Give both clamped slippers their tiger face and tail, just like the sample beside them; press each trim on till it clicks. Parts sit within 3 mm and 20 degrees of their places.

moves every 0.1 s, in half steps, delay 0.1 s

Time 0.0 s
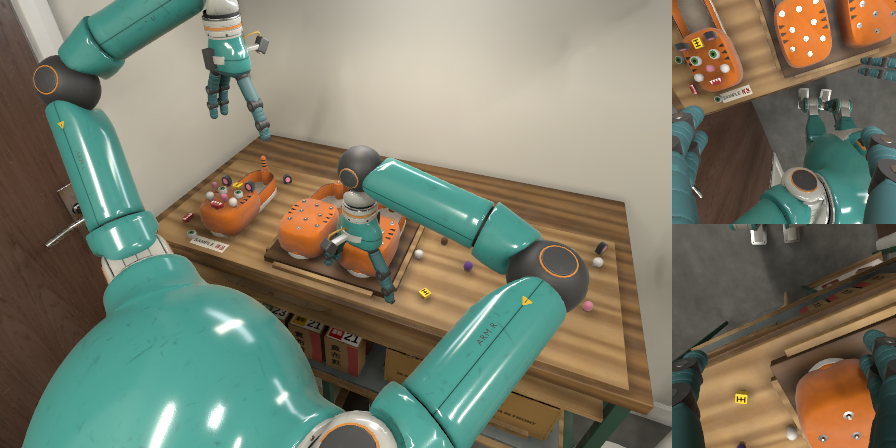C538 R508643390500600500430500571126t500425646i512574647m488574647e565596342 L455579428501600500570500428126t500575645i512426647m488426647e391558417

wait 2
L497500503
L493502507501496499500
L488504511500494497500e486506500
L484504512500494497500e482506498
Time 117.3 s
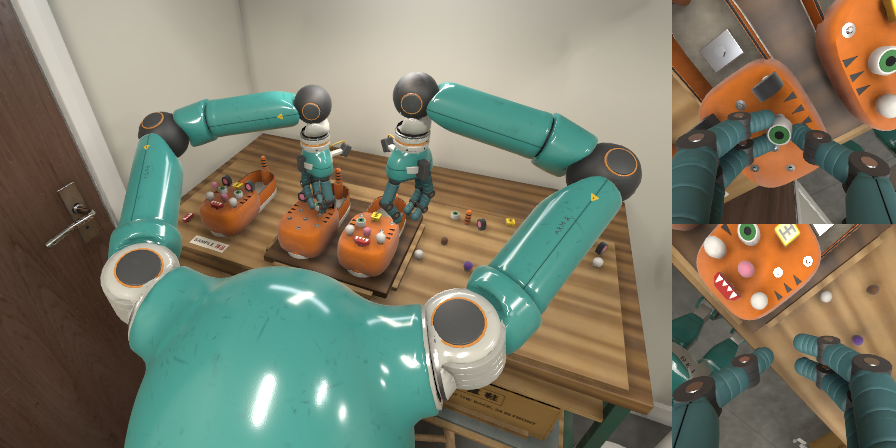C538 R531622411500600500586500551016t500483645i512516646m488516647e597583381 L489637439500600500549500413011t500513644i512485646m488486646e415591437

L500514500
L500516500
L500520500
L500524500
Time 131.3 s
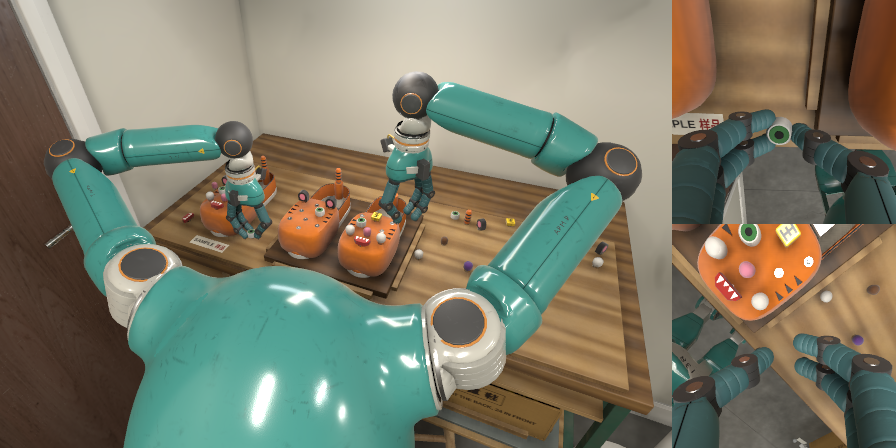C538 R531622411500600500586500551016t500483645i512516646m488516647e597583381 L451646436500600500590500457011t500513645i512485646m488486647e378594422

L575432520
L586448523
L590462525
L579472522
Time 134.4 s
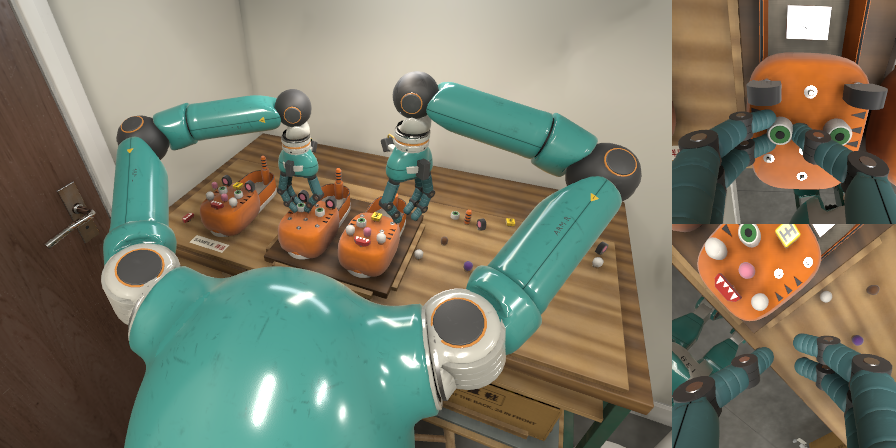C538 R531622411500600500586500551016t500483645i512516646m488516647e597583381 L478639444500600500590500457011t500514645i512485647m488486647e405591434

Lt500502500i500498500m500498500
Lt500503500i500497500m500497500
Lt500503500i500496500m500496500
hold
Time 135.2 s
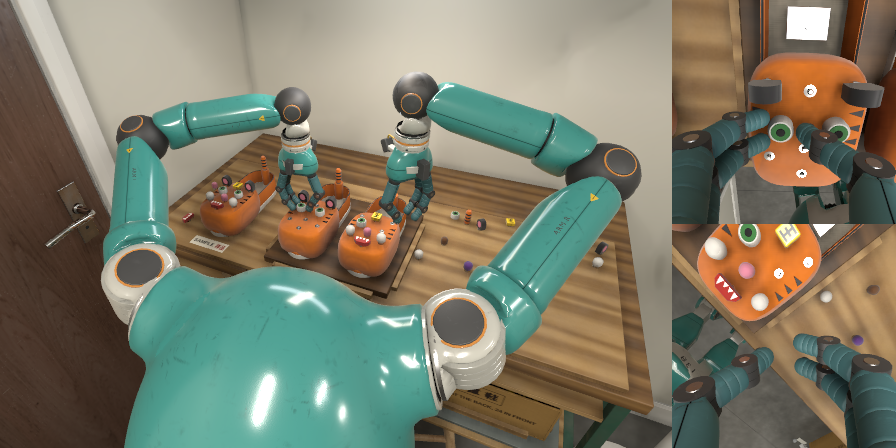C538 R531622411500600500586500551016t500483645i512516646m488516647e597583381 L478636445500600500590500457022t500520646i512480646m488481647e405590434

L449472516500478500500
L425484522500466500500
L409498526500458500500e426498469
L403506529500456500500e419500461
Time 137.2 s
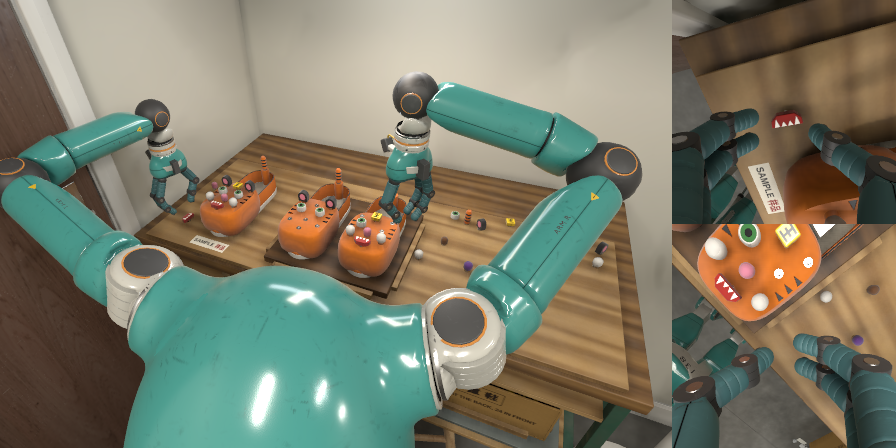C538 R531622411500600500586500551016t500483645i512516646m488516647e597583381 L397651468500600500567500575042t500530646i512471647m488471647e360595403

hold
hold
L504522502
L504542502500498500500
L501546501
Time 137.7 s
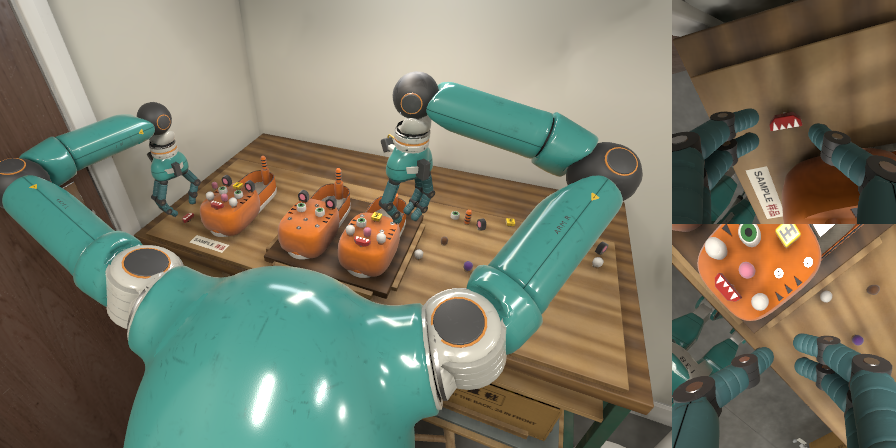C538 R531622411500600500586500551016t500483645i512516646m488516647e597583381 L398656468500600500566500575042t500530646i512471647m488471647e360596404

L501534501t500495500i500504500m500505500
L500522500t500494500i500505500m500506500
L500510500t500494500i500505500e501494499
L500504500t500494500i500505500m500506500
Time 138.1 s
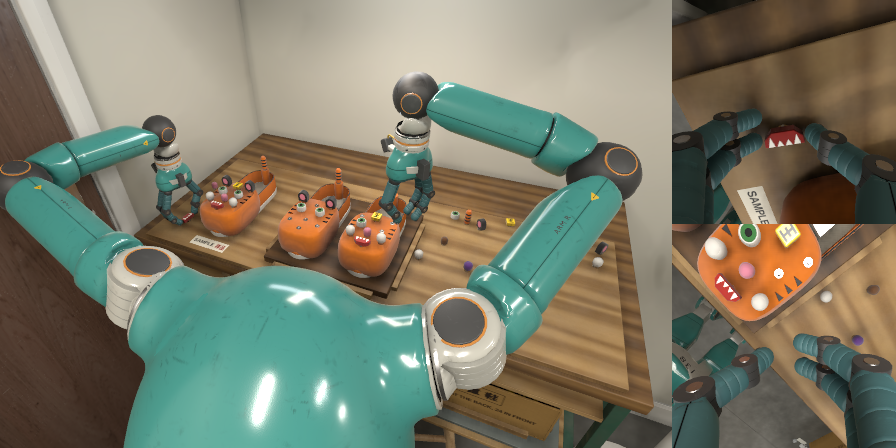C538 R531622411500600500586500551016t500483645i512516646m488516647e597583381 L398661468500600500566500575032t500525646i512475647m488476647e360597404

Lt500494500i500505500m500506500
Lt500499499i500505500m500501499
Li500505500
Lt500500499i500505500
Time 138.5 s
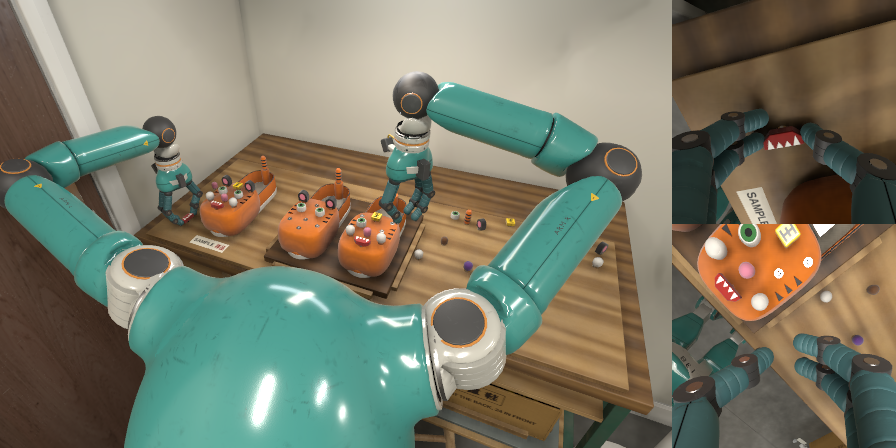C538 R531622411500600500586500551016t500483645i512516646m488516647e597583381 L398661468500600500566500575028t500524646i512480647m488476647e360597404

Li500505500
Li500505500m500501500
Li500505500
Li500505500
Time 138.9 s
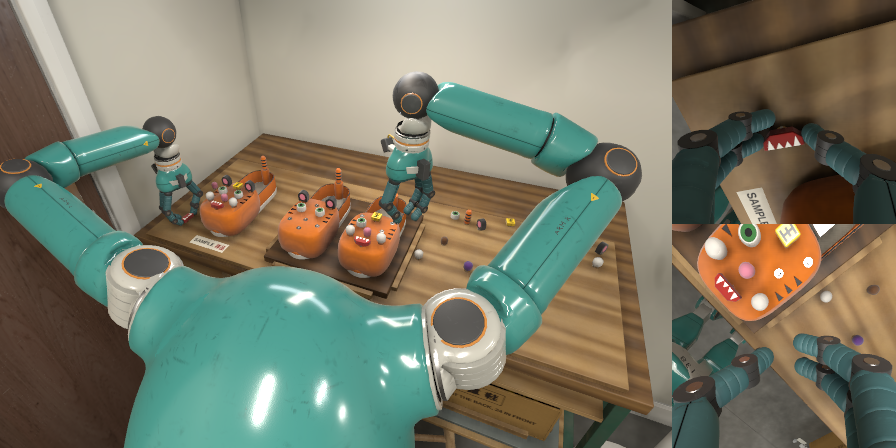C538 R531622411500600500586500551016t500483645i512516646m488516647e597583381 L398661468500600500566500575026t500524646i512486647m488476647e360597404

L496500510i500505500m500501500
L490500518i500505500
L488500522i500505500
L488500520t500501500i500490500
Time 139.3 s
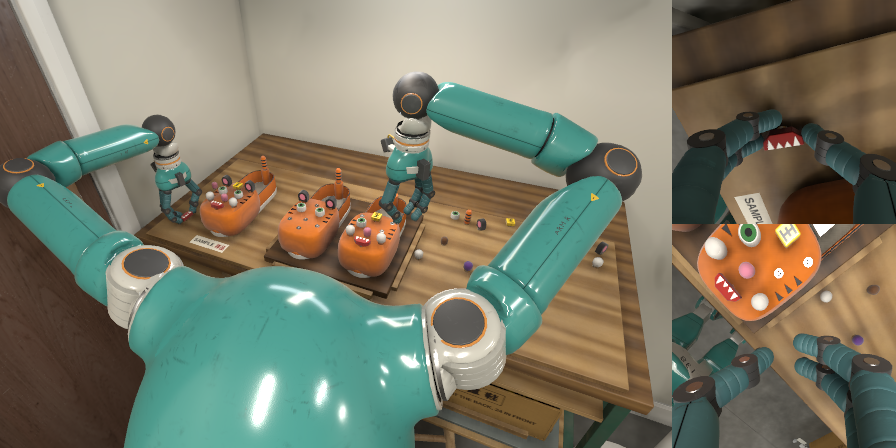C538 R531622411500600500586500551016t500483645i512516646m488516647e597583381 L396661472500600500566500575023t500524646i512491647m488475647e361597406

L493500513t500507500i500480500m500495500
Lt500508500
hold
Lt500502500
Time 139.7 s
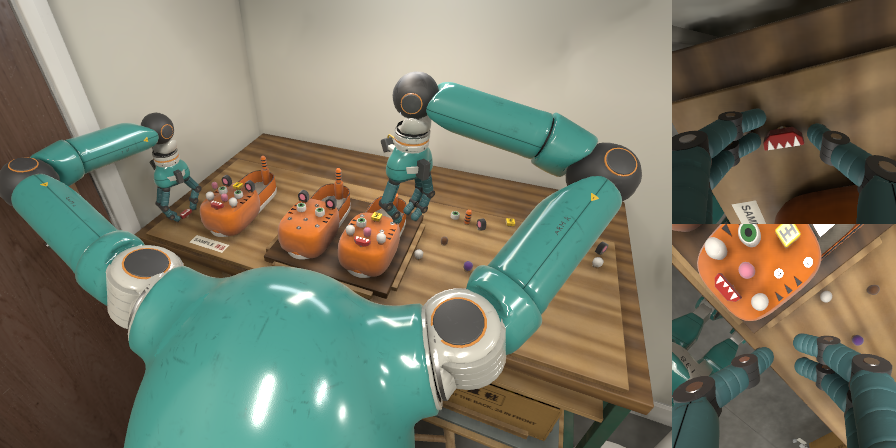C538 R531622411500600500586500551016t500483645i512516646m488516647e597583381 L395661473500600500566500575041t500531646i512473647m488471647e362597406

hold
Lt500499500
Lm500501500
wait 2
L501478499500496500500t500495500i500506500m500506500
L501458499500488500500
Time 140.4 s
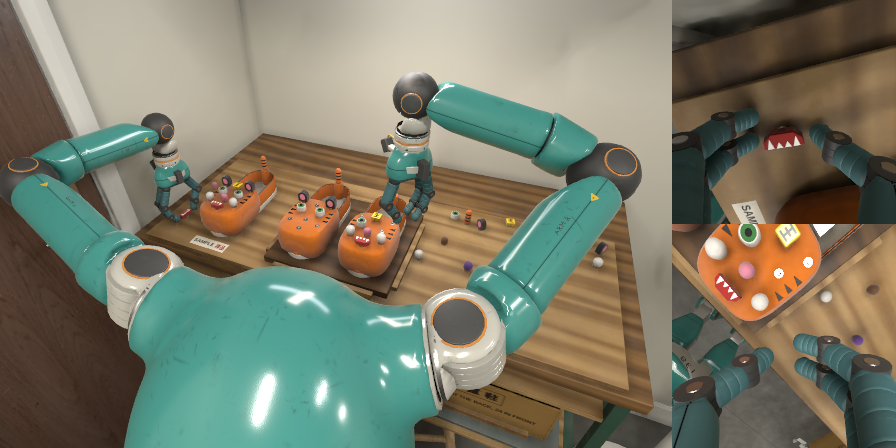C538 R531622411500600500586500551016t500483645i512516646m488516647e597583381 L395660473500600500565500576041t500530646i512472647m488472647e362597406

L501464499500464500500t500495500m500506500
L501486499500442500500t500495500i500505500m500505500
L503494500501432501500t500498499i500502499m500502499
L501496499500430500500t500494499i500505499m500505499
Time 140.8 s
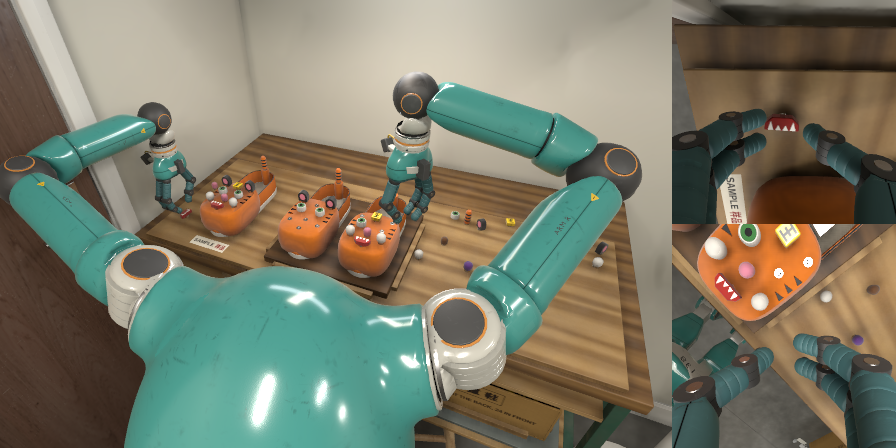C538 R531622411500600500586500551016t500483645i512516646m488516647e597583381 L396655473500600500533500594028t500524646i512478647m488478647e362596406

L501494499500430500500t500498500i500502500m500502500
L500494500500430500500t500496499i500503499m500504499
L501496499500430500500t500501500i500499500m500499500
L501496499500430500500t500500501i500499500m500499500
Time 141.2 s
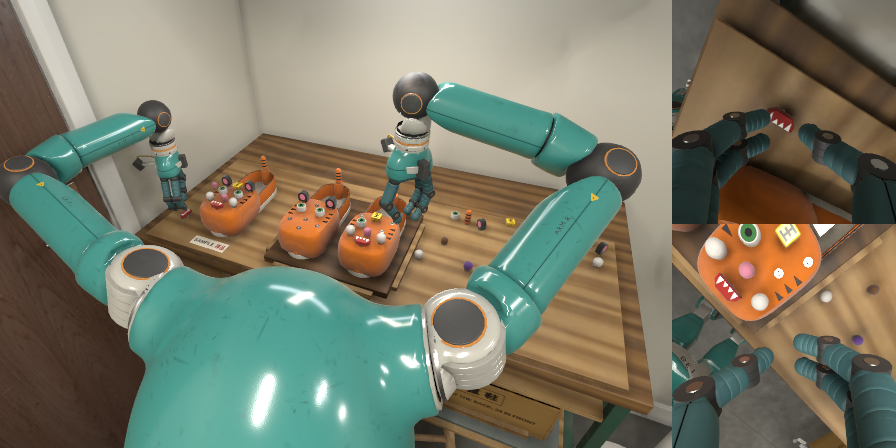C538 R531622411500600500586500551016t500483645i512516646m488516647e597583381 L396654473500600500481500598022t500520645i512481646m488482646e362596406

L501496499500430500500t500501501e501492499
L501496499500430500500
L501494499500430500500
L500494500500432500500
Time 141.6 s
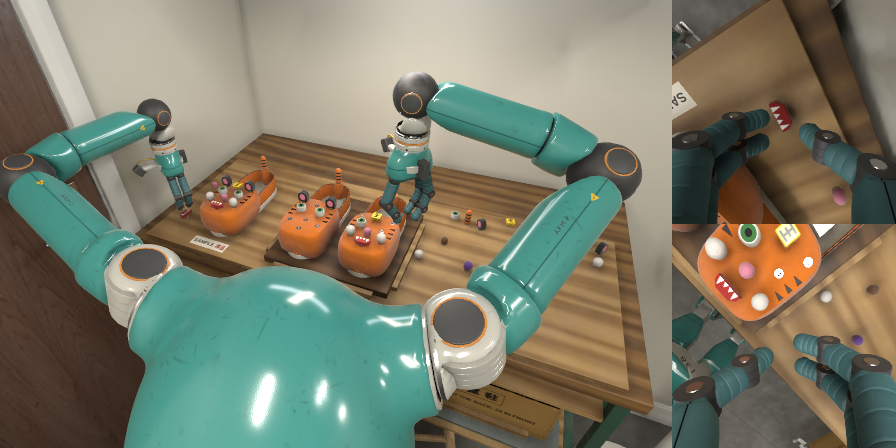C538 R531622411500600500586500551016t500483645i512516646m488516647e597583381 L396652472500600500434500575024t500521646i512480646m488480646e362595406

L500496500500440500500
L501496499500450500500
L501498499500470500500
hold
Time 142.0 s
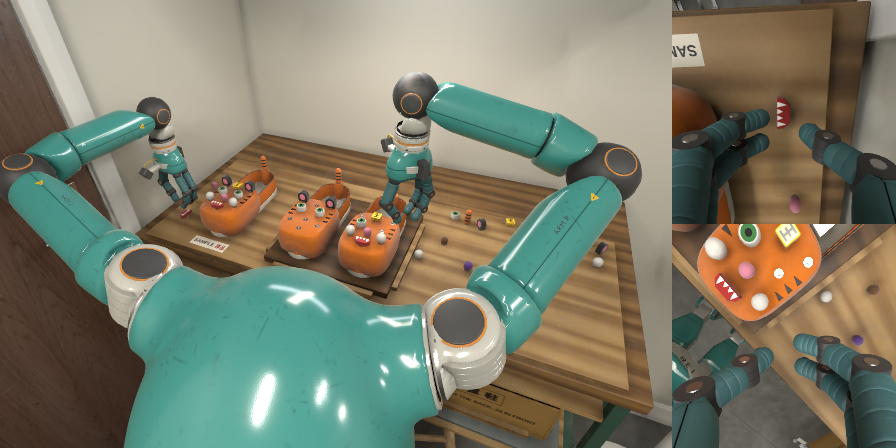C538 R531622411500600500586500551016t500483645i512516646m488516647e597583381 L397652472500600500412500547024t500521646i512480646m488480646e362595406

hold
hold
L500500497500498500500
hold
hold
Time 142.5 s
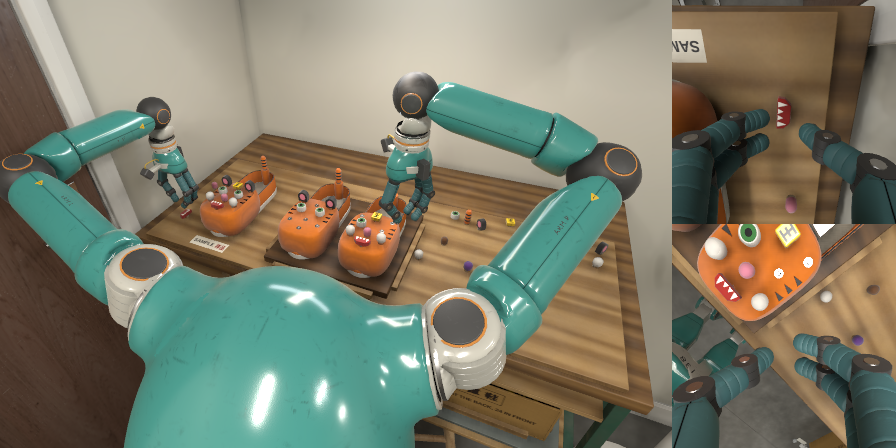C538 R531622411500600500586500551016t500483645i512516646m488516647e597583381 L397652472500600500411500545024t500521646i512480646m488480646e362595405

hold
L500522500500502500500
L500542500500504500500
L500544500
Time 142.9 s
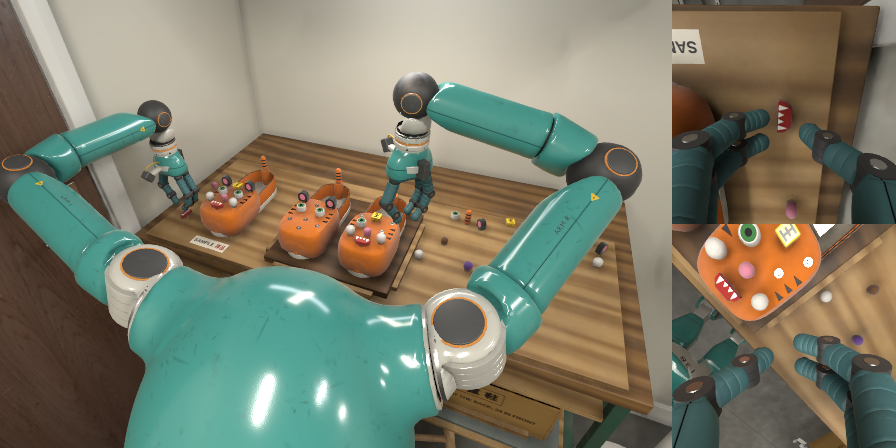C538 R531622411500600500586500551016t500483645i512516646m488516647e597583381 L397656472500600500411500547024t500521646i512480646m488480646e362596406

L500534500t500495500i500503500m500504500
L500522500i500504500
L500512500t500495500i500504500m500505500
Lt500495500i500504500m500505500
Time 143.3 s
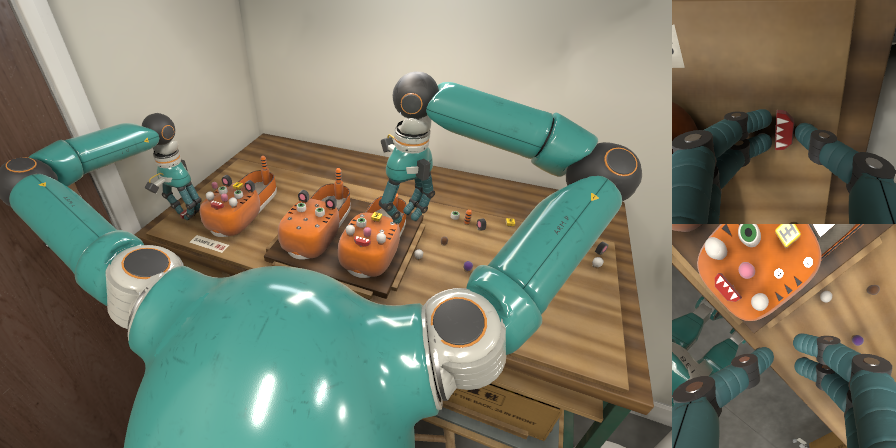C538 R531622411500600500586500551016t500483645i512516646m488516647e597583381 L397661472500600500412500547017t500517646i512483646m488484646e361597406

Lt500495500i500504500m500504500
Lt500495500i500504500m500505500
Lt500498499i500501500m500501500
Lt500489495i500507497m500508497
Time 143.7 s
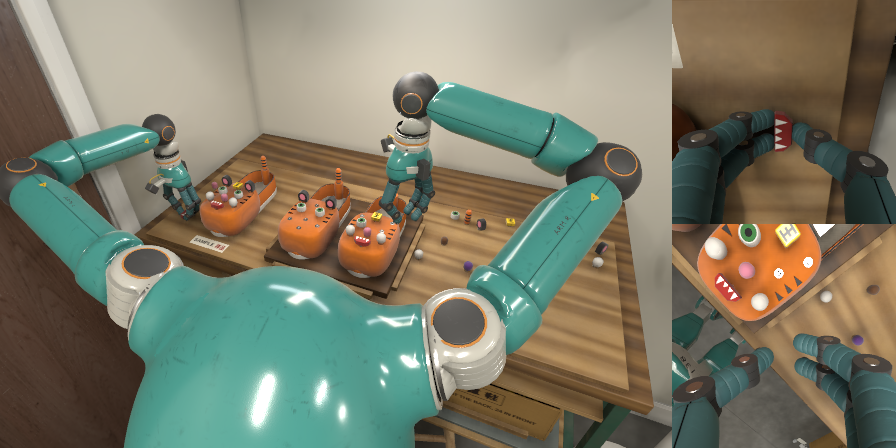C538 R531622411500600500586500551016t500483645i512516646m488516647e597583381 L397661472500600500412500547012t500515646i512485647m488486647e361597406

Lt500479489i500515493m500516493
L501496499t500473485i500521491m500521490
L506470497500508500500i500520491
L511442495500520500500i500520491m500521490
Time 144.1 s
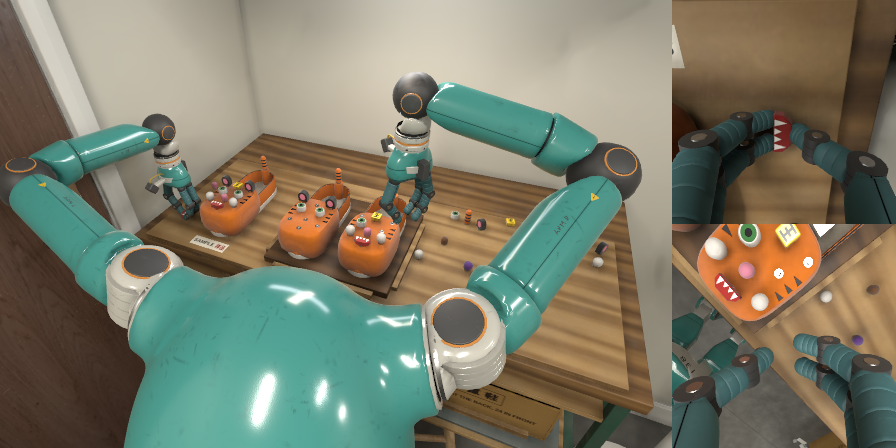C538 R531622411500600500586500551016t500483645i512516646m488516647e597583381 L397659471500600500413500549009t500512645i512486646m488486646e361597406

L524426488500542500500
L537424481500562500500e508476500
L543430478499572501500e510482504
L543440475499572501500e510488507
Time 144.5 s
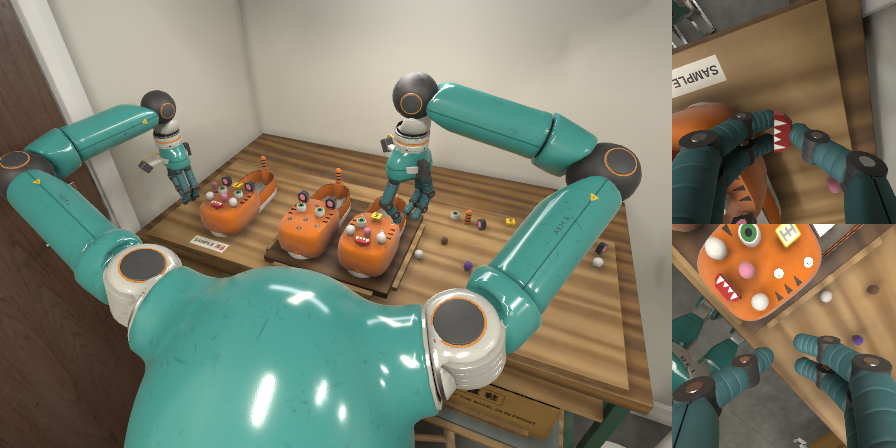C538 R531622411500600500586500551016t500483645i512516646m488516647e597583381 L404643468500600500440500580009t500512645i512486646m488487646e363593406

L542456477500572500500e510488507
L543464478499572499500
L543476478499572499500
L543486478500572500500
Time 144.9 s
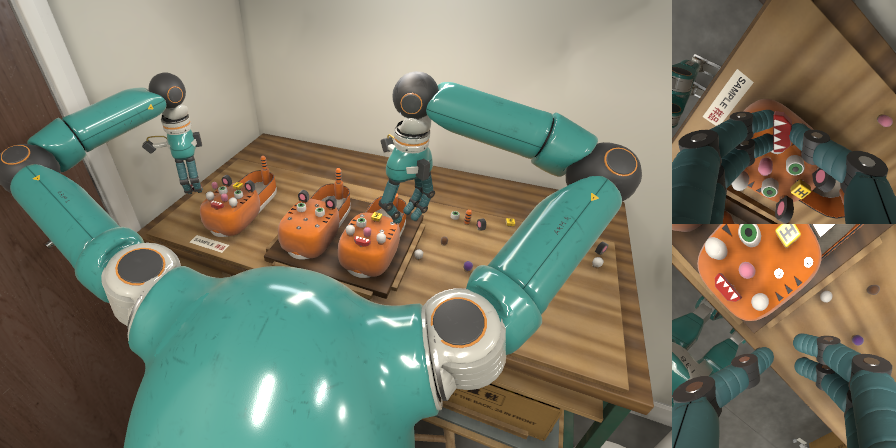C538 R531622411500600500586500551016t500483645i512516646m488516647e597583381 L413635463500600500490500600009t500512645i512486646m488487646e365591408

L543494475500574500500
L543498475499572499500
L543498478499572499500
L541498480500572500500
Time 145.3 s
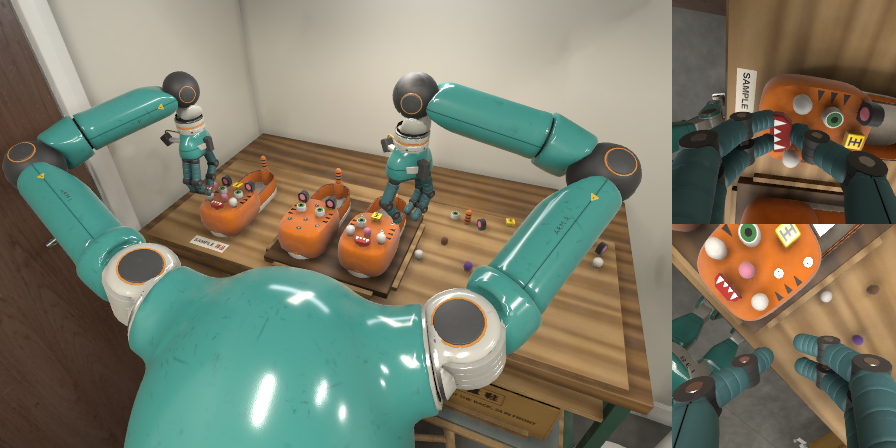C538 R531622411500600500586500551016t500483645i512516646m488516647e597583381 L423634458500600500544500590009t500512645i512486646m488487646e367591410

L542498477500572500500
L542498477500572500500e515494513
L542498477499572499500e515494513
L543498478499572499500e518496516
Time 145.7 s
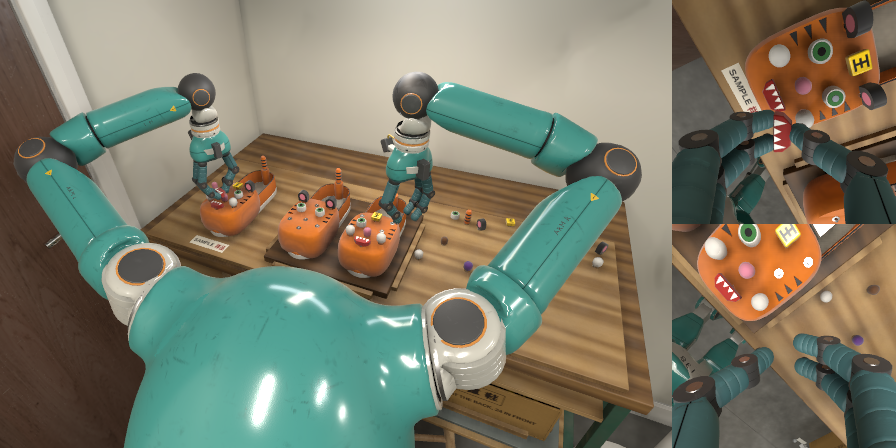C538 R531622411500600500586500551016t500483645i512516646m488516647e597583381 L432633453500600500585500553009t500512645i512486646m488487646e370590413

L543498478500572500500
L542498477500572500500
L542498477500572500500
L542498477499572499500
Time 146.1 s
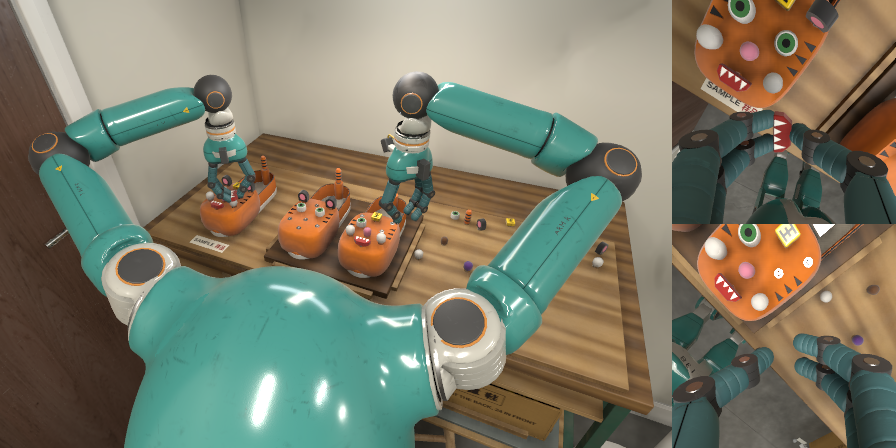C538 R531622411500600500586500551016t500483645i512516646m488516647e597583381 L441633448500600500600500501009t500512645i512486646m488487646e375590418

L542498477499572499500
L544498477500572500500e528496520
L544498477500572500500t500476487m500522489
L543496478500572500500
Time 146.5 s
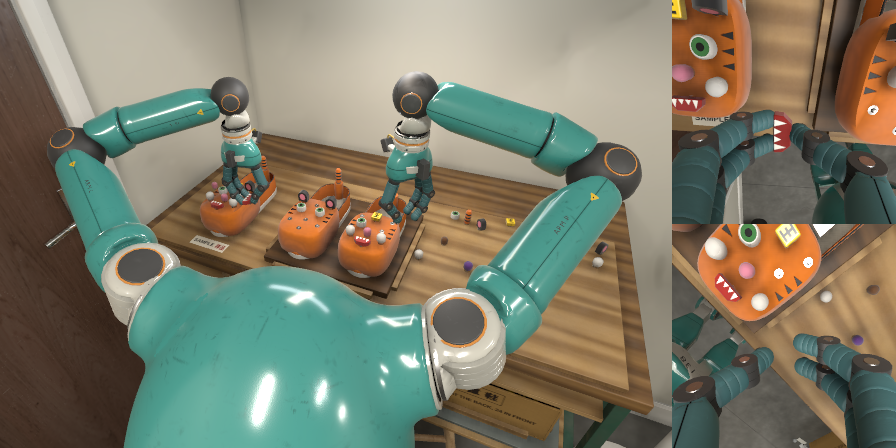C538 R531622411500600500586500551016t500483645i512516646m488516647e597583381 L451632443500600500586500449009t500512645i512486646m488487646e381590423

L540498478499572499500
L542498477499574499500
L542498477500572500500e532500519
L542498477501572499500
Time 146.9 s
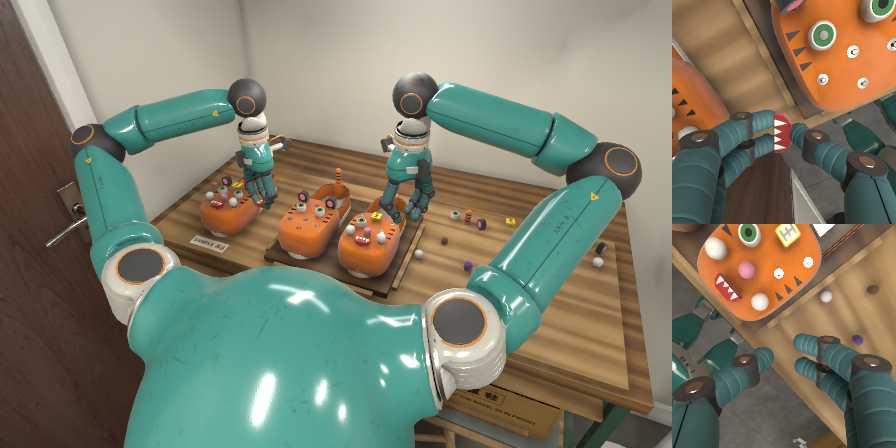C538 R531622411500600500586500551016t500483645i512516646m488516647e597583381 L460632438500600500546500411009t500512645i512486646m488487646e388591428

L543498478500572500500
L543498478500572500500
L543498478499572499500
L542498477499570499500e542500515
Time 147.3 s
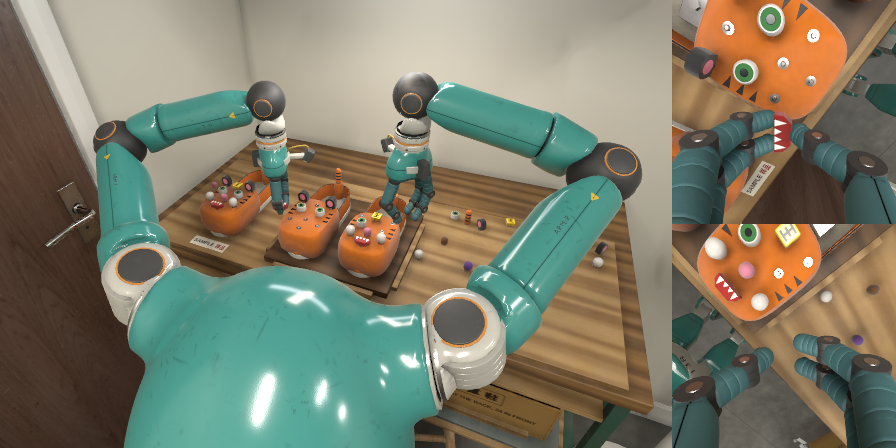C538 R531622411500600500586500551016t500483645i512516646m488516647e597583381 L470631434500600500493500400009t500512645i512486646m488487646e397593432

L536498480500560500500
L527498485500548500500
L514500492500526500500
hold
